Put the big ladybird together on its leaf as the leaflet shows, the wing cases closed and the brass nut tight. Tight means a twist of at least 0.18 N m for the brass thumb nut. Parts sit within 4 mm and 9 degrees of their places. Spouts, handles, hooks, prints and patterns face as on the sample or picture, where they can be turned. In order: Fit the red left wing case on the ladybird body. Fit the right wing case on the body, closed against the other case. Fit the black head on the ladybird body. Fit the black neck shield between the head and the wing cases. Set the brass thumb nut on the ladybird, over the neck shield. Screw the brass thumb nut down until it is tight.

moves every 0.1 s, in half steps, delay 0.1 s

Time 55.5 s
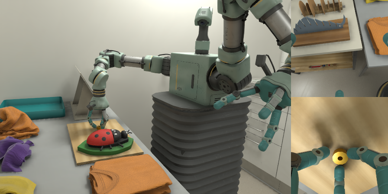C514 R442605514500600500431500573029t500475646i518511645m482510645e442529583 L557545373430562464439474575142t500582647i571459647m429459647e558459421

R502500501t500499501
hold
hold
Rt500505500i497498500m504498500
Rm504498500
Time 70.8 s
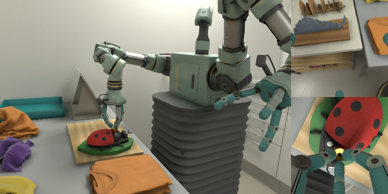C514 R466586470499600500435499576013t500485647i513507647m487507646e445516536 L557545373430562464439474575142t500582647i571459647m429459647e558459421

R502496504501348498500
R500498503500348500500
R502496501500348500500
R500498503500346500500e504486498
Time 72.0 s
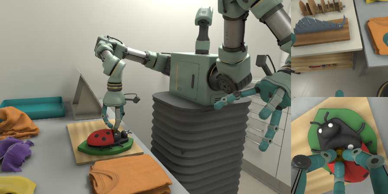C514 R466587470499600500434500425012t500485647i513507647m488507645e447510535 L557545373430562464439474575142t500582647i571459647m429459647e558459421

R502508504500650500500m499500502
R502508504498658499500m499500502
R502508504498660499500t500500499i499501500e490536503
R503508502498660499500e489540505
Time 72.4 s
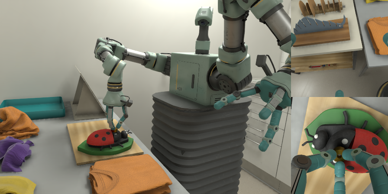C514 R466587470499600500400499493012t500486647i513507647m489507646e446513535 L557545373430562464439474575142t500582647i571459647m429459647e558459421

R503510502498662499500m498500502e491544499
R503510502498662499500
R503510502498662499500m497500502
R502510501498662499500m497500503
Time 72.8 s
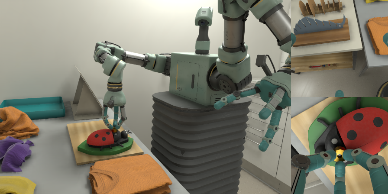C514 R466587470500600500428499569012t500486646i513508647m489507646e445518536 L557545373430562464439474575142t500582647i571459647m429459647e558459421

R502510501500662500500m496500503
R500510503500662500500i499499499
R500510503499662502500m495500503
R500510503499662502500m494500503
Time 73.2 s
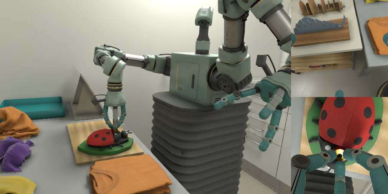C514 R467587470500600501492499600012t500486646i513507647m490507646e444521536 L557545373430562464439474575142t500582647i571459647m429459647e558459421

R500510503499662502500e494550501
R499510502499662502500m493501503e496552499
R499510502500662500500i498500499e497552498
R499510502500662500500m492502504e499550494
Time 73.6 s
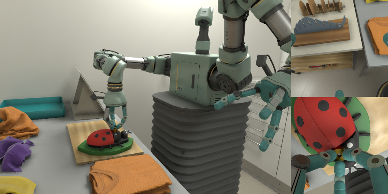C514 R467588470500600500575500566011t500486646i513507646m490506645e443528536 L557545373430562464439474575142t500582647i571459647m429459647e558459421

R500508503500662500500e498550496
R499508504502662501500m492502504e501552496
R499510504502662501500m491502505
R499510504502662501500i499500500m491503504
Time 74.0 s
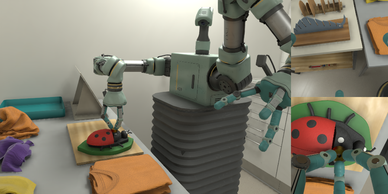C514 R467588470500600500599500489011t500486646i512507646m489506646e443535536 L557545373430562464439474575142t500582647i571459647m429459647e558459421

R499510504502664501500i500500501m491503505
R499510504500664500500
R499510504500664500500m491504504
R499510504500662500500
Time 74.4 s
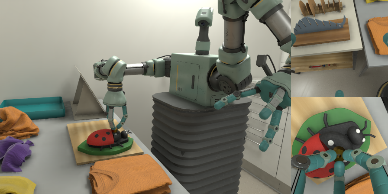C514 R467587470500600499558500418012t500486646i512507647m489506646e444542535 L557545373430562464439474575142t500582647i571459647m429459647e558459422

R501510506503654500500m490504504
R501510506503616500500
hold
R501510506501534498500
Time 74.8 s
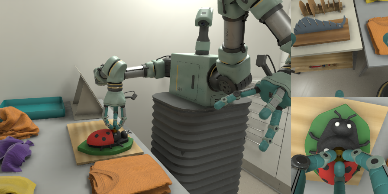C514 R466587470499600500496500400012t500486646i512507647m488507646e445547534 L557545373430562464439474575142t500582647i571459647m429459647e557459422

hold
Rm490503505
hold
hold
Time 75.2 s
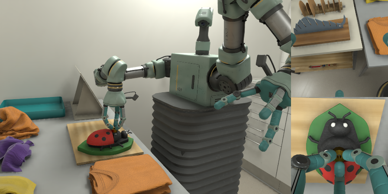C514 R467587470499600500490499400012t500486646i512507647m488507646e445547534 L557545373430562464439474575142t500582647i571459647m429459647e557459422

R501500506
R501492506501494498500
R499492504501456498500
R499494502501410498500e497474500
R500494503500372500500m501500499
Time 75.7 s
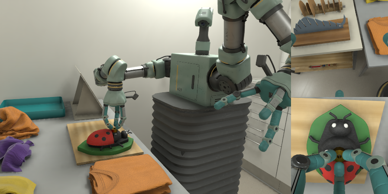C514 R467587470500600500500500400017t500486646i512507647m481509650e444545534 L557545373430562465439474575142t500582647i571459647m429459647e558459422

R502494501500354500500m507498497
R502496504500346500500m507498496
R500496503500344500500
R500498503500342500500m503499499
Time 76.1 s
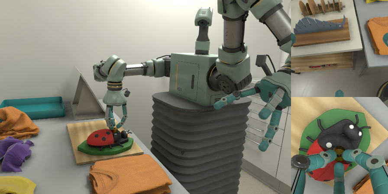C514 R467587470500600500568500427014t500486646i512507647m486508647e444538535 L557545373430562464439474575142t500582647i571459647m429459647e558459421

R500498503500342500500
R500498503500342500500e500464500
R502496504500342500500
R502496504500342500500
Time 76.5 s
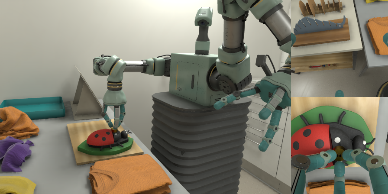C514 R466587470500600500600500501012t500486646i512507647m488507647e443532536 L557545373430562464439474575142t500582647i571459647m429459647e558459421

R500498503500342500500
R500498503500342500500
R500498503500342500500
R500498503500342500500
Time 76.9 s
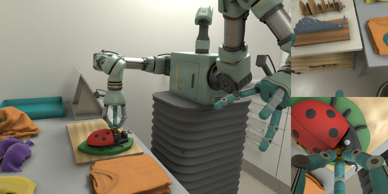C514 R466587470500600500567500574012t500486646i512507647m488507647e444526536 L557545373430562464439474575142t500582647i571459647m429459647e558459420

R500498503500342500500
R500498503500342500500
R502496501500342500500e506476495
R500496503500342500500
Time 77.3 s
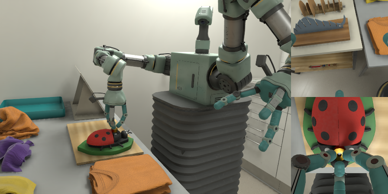C514 R466587470500600500491500600012t500486646i512507647m488507647e444520536 L557545373430562464439474575142t500582647i571459647m429459647e558459420

R502498504500342500500
R500496503500342500500
R502496504500342500500
R502498501502342501500
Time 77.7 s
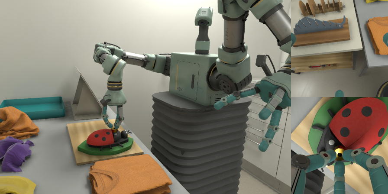C514 R466587470500600500420500560012t500486646i512507647m488507647e445516536 L557545373430562464439474575142t500582647i571459647m429459647e558459421

R502498501502342501500
R500498503503342500500
R500498503501342498500
R500498503501342498500
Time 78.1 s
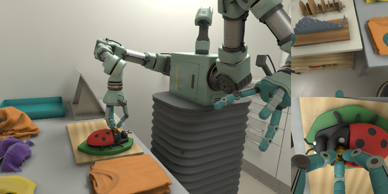C514 R467587470499600501402499482012t500486646i512507647m488507647e446512535 L557545373430562464439474575142t500582647i571459647m429459647e558459421

R500498503500348500500
R500506503500386500500
R500516503500440500500
R500516503500516500500
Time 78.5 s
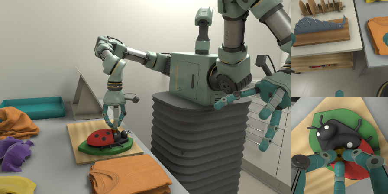C514 R466587470499600500439500421012t500486646i512507647m488507647e447510535 L557545373430562464439474575142t500582647i571459647m429459647e558459421

R502512504500582500500
R502512504500628500500m500501500
R502512504498650499500i501501500e490538500
R501512506498658499500i501502500m499500500
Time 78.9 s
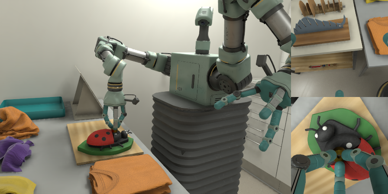C514 R466588470499600500415499447012t500486646i512506646m488507646e447512535 L557545373430562464439474575142t500582647i571459647m429459647e558459421

R501510506500660497500t500500501
R502510504500662497500
R502510504501662498500i501503501
R502510504500662500500t500501499
